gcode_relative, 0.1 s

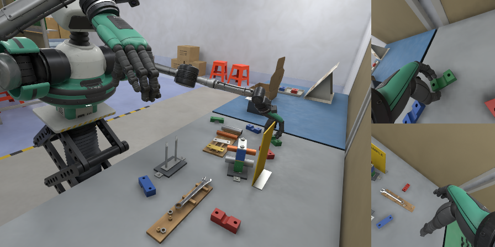R 556 -175 359, 0 0 -100, 100 0 0, 96, tips 15 -12 123, 21 106 124, 4 106 125, -13 107 122, -28 104 102. L 717 526 23, -1 -1 -100, -68 -73 1, 37, tips 15 -20 124, 24 -73 125, 6 -73 125, -10 -40 66, -22 -39 60. Base. Camera 889 -473 483, -51 76 -42, 81 58 6

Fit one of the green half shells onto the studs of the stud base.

T2 G91 G1 X0.0 Y0.0 Z0.0 A0.0 B0.0 C0.0 S29.5
T2 M100 (thumb) 0.0 -1.6 0.0
T2 M100 (index) 0.0 1.7 0.0
T2 M100 (middle) 0.0 1.7 0.0
